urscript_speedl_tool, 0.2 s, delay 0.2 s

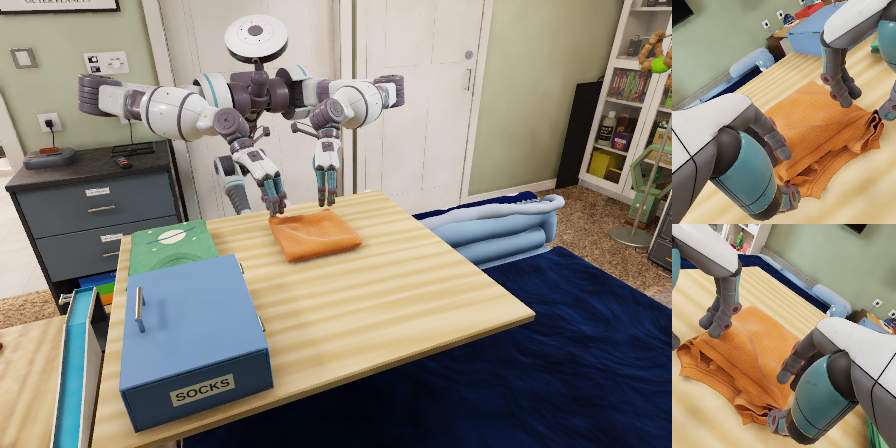R -186 482 1042, 14 99 -8, 54 -14 -83, 35, tips 22 30 153, 30 86 155, 5 86 154. L -49 486 1102, -6 99 -14, -17 13 98, 35, tips 22 -30 153, 30 -85 154, 6 -86 154. Base. Camera 1407, -1 46 89, 100 2 0

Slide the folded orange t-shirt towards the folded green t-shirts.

speedl(in_tool([-0.005, 0.065, 0.009, 0.16, -0.02, -0.07]), a=5) # right
rq_move(179) # right
set_thumb([0.000, 0.000, 0.000]) # right
set_index([0.000, 0.000, 0.000]) # right
set_middle([0.000, 0.000, 0.000]) # right
speedl(in_tool([-0.006, -0.074, 0.012, -0.14, -0.01, 0.03]), a=5) # left
rq_move(180) # left
set_thumb([0.000, 0.000, 0.000]) # left
set_index([0.000, 0.000, 0.000]) # left
set_middle([0.000, 0.000, 0.000]) # left
set_base([0.000, 0.000, 0.00])
